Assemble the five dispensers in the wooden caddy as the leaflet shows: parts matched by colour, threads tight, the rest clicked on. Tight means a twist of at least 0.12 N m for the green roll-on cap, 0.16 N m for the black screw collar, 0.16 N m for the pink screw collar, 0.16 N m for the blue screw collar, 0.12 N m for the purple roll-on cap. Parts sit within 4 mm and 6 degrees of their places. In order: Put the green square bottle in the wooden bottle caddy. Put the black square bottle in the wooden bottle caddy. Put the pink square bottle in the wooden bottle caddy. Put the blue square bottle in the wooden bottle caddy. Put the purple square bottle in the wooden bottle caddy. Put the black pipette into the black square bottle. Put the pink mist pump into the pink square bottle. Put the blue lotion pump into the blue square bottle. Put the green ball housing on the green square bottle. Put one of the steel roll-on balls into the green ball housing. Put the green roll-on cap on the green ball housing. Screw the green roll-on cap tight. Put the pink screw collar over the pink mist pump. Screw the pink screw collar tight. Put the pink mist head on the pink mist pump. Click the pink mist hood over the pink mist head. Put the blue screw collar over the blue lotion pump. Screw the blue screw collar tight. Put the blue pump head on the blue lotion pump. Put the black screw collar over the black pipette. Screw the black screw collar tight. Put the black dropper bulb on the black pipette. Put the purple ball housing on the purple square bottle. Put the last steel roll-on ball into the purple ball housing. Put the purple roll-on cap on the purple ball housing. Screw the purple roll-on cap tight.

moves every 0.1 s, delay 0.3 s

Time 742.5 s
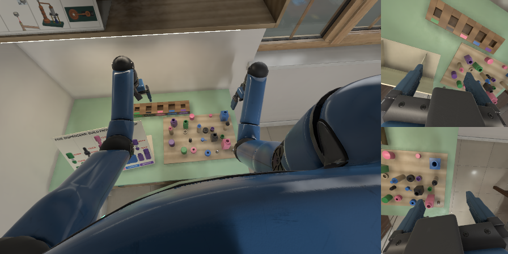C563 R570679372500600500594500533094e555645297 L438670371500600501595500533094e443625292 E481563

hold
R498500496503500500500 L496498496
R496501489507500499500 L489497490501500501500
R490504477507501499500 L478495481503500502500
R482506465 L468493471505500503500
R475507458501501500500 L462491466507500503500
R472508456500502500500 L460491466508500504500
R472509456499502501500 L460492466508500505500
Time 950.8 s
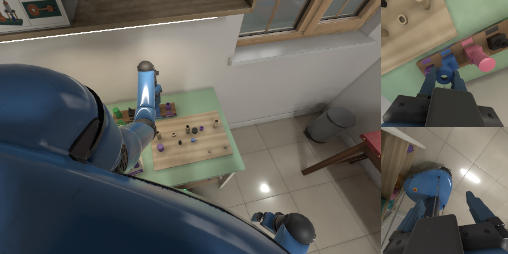C560 R578694246500600500582500442094e529643183 L449688405500600499407500537035e456633327 E530559

hold
hold
hold
L500501500
L500503500501500500500
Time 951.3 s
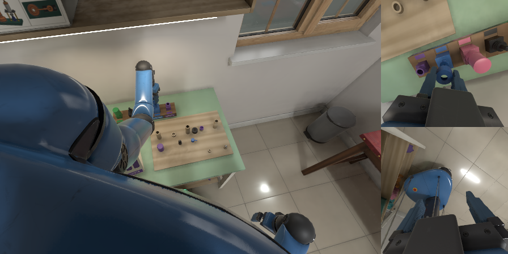C560 R578694246500600500582500443094e529643183 L447690407500600500405500531035e455632328 E530559

L500504500
L500505500
L500505500
L500505500
L500506500
L500505500
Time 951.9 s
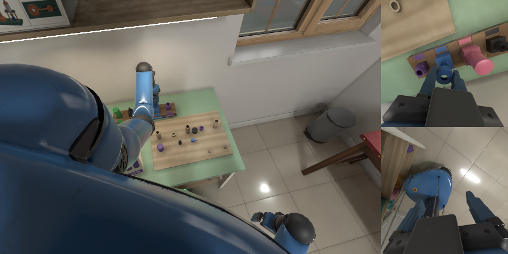C560 R578694246500600500582500443094e529643183 L447692407500600500405500531035e455633328 E530559

L500505500
L500505499
L500505499
L500505500
L500505500
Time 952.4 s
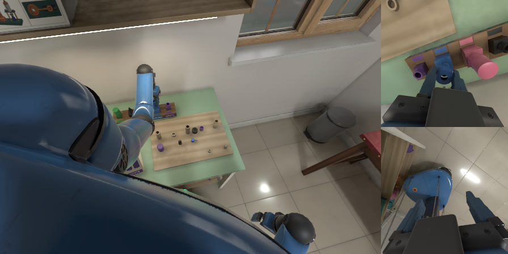C560 R578694246500600500582500442094e529643183 L447695407500600500405500531035e455633328 E530559

L500505500
L500506500
L500505500
L500505500
L500504500
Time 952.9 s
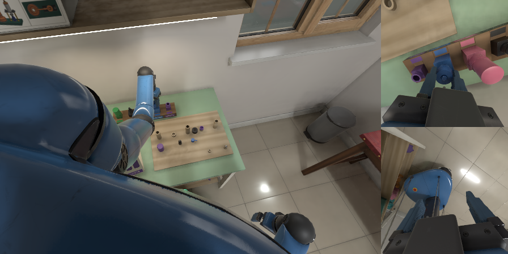C560 R578694246500600500582500443094e529643183 L447698407500600500405500531035e455633328 E530559

L500502500
hold
hold
L500501500500522500500
L500501500500545500500
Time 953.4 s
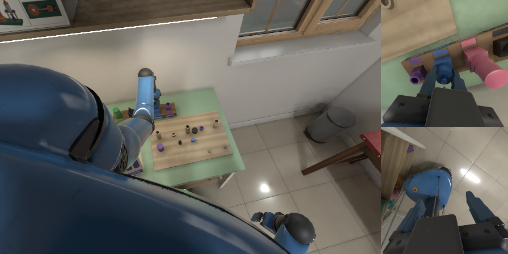C560 R578694246500600500582500442094e529643183 L447700407500600501405500531035e455632328 E530559

L500501500500552500500
L500501500500553500500
L500501500500553500500
L500501500500553500500
L500501500500552500500
